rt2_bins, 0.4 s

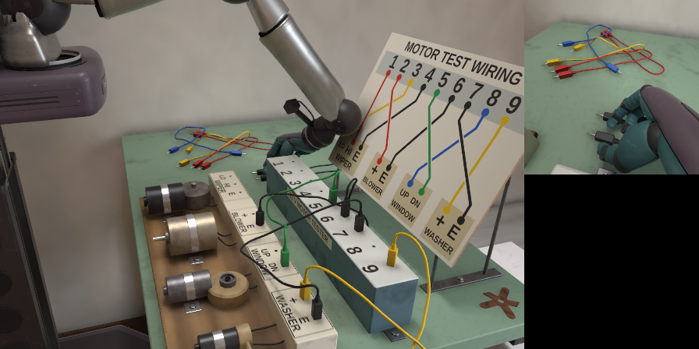R 496 9 18, -55 4 -83, 7 100 0, 12, tips 15 27 124, 16 66 125, 7 44 75, -10 40 66, -22 39 60. Base. Camera 149 -930 489, 30 85 -43, 94 -33 0

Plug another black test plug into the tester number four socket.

0 130 127 123 127 127 77 255 132 158 115 133 100 115 128 128 126 128 128 126 129 128 126 128 128 128
